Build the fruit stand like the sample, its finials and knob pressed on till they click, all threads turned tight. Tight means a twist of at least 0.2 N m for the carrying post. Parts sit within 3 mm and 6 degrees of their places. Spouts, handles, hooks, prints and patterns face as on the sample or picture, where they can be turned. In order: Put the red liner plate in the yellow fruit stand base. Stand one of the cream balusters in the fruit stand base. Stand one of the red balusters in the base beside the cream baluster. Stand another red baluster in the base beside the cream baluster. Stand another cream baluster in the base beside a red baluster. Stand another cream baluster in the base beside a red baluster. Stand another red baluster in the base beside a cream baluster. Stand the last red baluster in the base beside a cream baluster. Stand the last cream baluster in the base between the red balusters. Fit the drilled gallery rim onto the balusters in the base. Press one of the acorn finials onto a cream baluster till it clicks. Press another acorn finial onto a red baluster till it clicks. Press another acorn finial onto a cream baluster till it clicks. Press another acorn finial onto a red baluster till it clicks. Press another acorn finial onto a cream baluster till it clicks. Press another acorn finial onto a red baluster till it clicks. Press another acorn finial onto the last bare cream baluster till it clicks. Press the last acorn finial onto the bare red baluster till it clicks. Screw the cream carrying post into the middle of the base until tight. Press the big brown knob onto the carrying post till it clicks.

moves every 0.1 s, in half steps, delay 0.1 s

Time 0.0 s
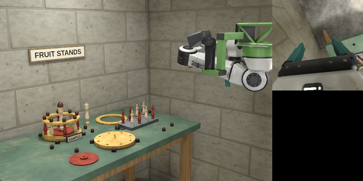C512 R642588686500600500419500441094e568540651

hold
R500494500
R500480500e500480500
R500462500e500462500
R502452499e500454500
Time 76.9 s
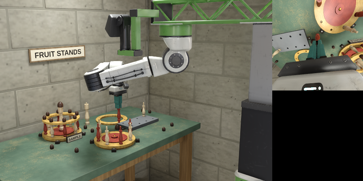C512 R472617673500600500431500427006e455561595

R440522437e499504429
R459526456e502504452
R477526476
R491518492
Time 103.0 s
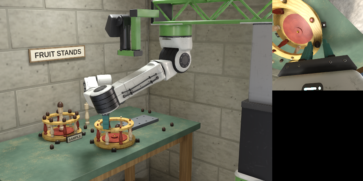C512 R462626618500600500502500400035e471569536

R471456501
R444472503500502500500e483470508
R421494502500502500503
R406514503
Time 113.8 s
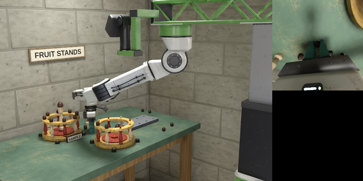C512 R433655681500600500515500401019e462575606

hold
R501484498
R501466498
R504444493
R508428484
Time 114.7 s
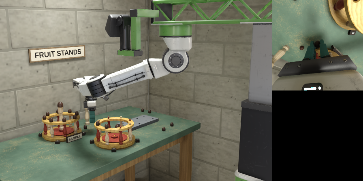C512 R436635675500600501515501401019e457568594

R534438422
R536446419e496482415
R536458423
R532470433
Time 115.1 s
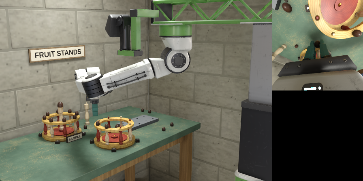C512 R443622659500600501515501401019e455564577

R523488451
R515502469
R507506485
hold
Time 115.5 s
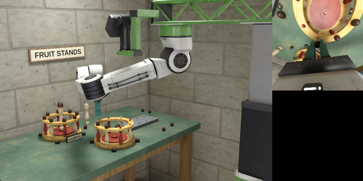C512 R448619648500600500515500401019e457564566

hold
hold
R500514500
R500528500
R500534500
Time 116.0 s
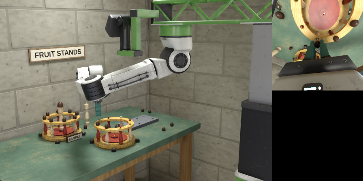C512 R448620647500600500515500401019e457565565

R500532500
R500528500e504508498
R500526500
R500524500
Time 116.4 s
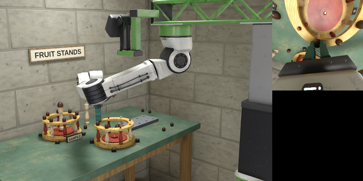C512 R448627648500600500515500401019e458568565

R501530498
R501530498499500502500
hold
hold
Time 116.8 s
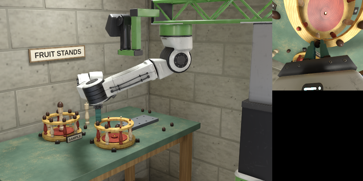C512 R448627648500600501515501401019e458568565

R501516498497500501511
R500504500497500501516
R500500500500500500500
hold
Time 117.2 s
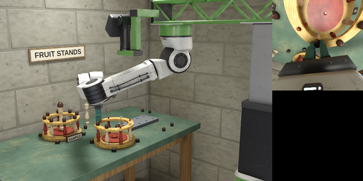C512 R448627648500600500515500401019e458568566

hold
R500496500
R500484500
R502468501
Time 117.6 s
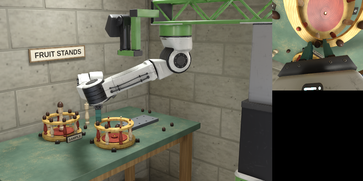C512 R448627648500600500515500401035e458568565

R513452506500506500500e490472505
R527444514500510500500e487466513
R551452527500512500500
R574472539500510500500
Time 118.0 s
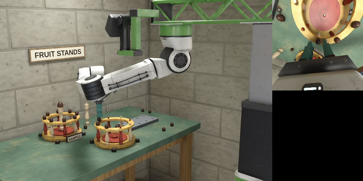C512 R451618649500600500512500401035e456563566

R586492547500510500500
R591504550500512500503e496506563
R594514549500512500500
R594520549500512500500
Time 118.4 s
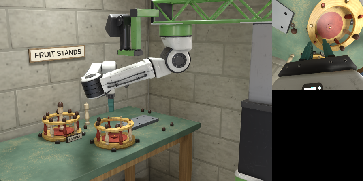C512 R468615658500600500504500400035e455564577

R591522550500510500500
R591524550500510500500e512518578
R591524550500512500500e514516579
R593524548500512500500e520518581
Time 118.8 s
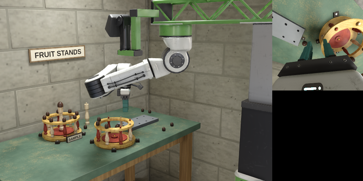C512 R487620669499600500496500400038e457568592

R593524548500512500500e526520582
R591524550501512498500e531518583
R591524550501510498500e536518582
R590524549500510500500e541516582
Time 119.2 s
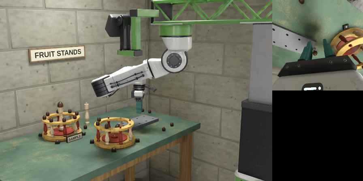C512 R507625679500600500487500401038e462571610

R593522548500512500500e545514582
R593524548500512500500e550516578
R591526550501510498500e556512577
R590528549501510498500
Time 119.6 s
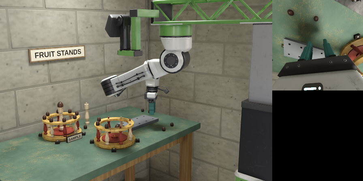C512 R526630690500600499479499402038e472575628

R588532548500512500500
R586534547502512501500
R576540540502512501500
R563542532501512498500e553510540
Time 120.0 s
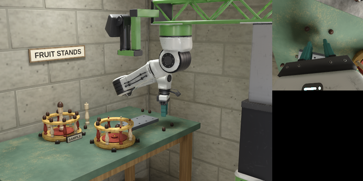C512 R545637700500600499471499404038e486577643

R541538521501512498500
R521530511502510501500
R507516504502506501500
hold
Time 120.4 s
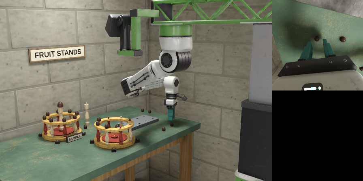C512 R555645705499600500463499407038e494580649

hold
hold
R501516498
R502532497
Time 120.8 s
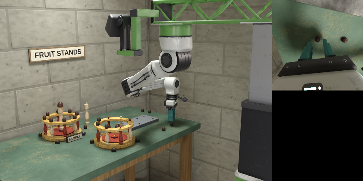C512 R555646705499600500462500408038e495580649

R502542497
R500540500500500500462
R500528500
R498512499
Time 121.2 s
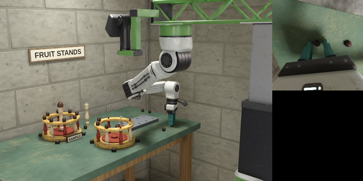C512 R555653705500600500462500408038e496584648

hold
R500500500
hold
hold
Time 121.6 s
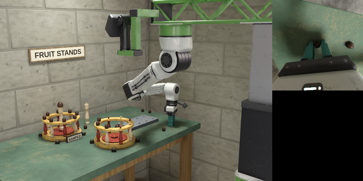C512 R555655705500600500462500408022e497584647

hold
hold
R498484496
R491466488e479484496
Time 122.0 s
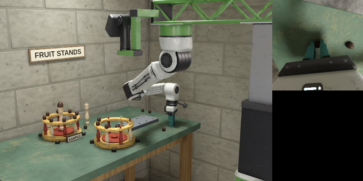C512 R555655705500600500462500408019e497584647

R472452469e458480481
R456448449e442482461
R441448435e429484444
R434454424e426486433
